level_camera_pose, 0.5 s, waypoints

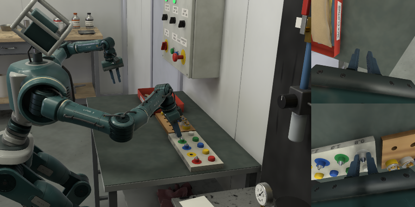R 105 642 1393, 33 94 8, -26 1 97, 18. L -207 537 1840, 20 98 6, -95 21 -25, 20. Base. Camera 679, 0 34 94, 100 -1 0
R526661598533594508474501597018 L448634710520598506405521475020 B500500500

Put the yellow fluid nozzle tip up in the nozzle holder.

R526660598533594509473501596034 L448634710521598505406522475020
